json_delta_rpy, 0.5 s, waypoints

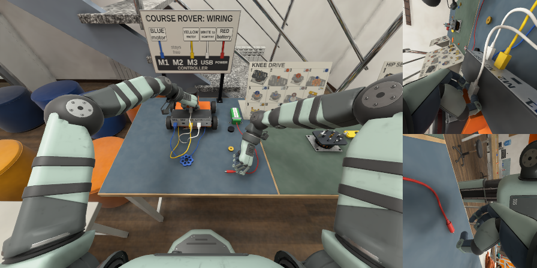R 394 -133 53, 2 49 -87, -100 2 -1, 14, tips 14 20 91, 14 58 91, 6 36 62, -8 34 55. L 672 50 113, 43 0 -90, -1 100 0, 6, tips 15 -26 91, 15 -51 92, 5 -38 52, -9 -37 46. Base. Head 0 49. Camera 134 0 545, 66 0 -75, 0 -100 0

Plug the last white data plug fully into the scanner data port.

{"right": {"position": {"x": 0.0, "y": -0.3, "z": 0.0}, "thumb": {"thumb_x": 0.0, "thumb_y": -0.2, "thumb_z": 0.0}, "index": {"index_x": 0.0, "index_y": 0.1, "index_z": 0.0}, "middle": {"middle_x": 0.0, "middle_y": 0.0, "middle_z": 0.1}, "ring": {"ring_x": 0.0, "ring_y": 0.0, "ring_z": -0.5}}, "left": {"position": {"x": -0.8, "y": 0.6, "z": -3.6}, "rotation": {"roll": 0.0, "pitch": 0.1, "yaw": 0.1}, "grip": 0.00, "thumb": {"thumb_x": 0.9, "thumb_y": -17.7, "thumb_z": -10.3}, "index": {"index_x": 4.0, "index_y": 17.0, "index_z": -12.2}, "middle": {"middle_x": 0.0, "middle_y": 0.0, "middle_z": 1.0}, "ring": {"ring_x": 0.0, "ring_y": -0.2, "ring_z": 0.8}}, "base": {"forward": -0.1, "left": -0.2, "turn_left": 0.0}}
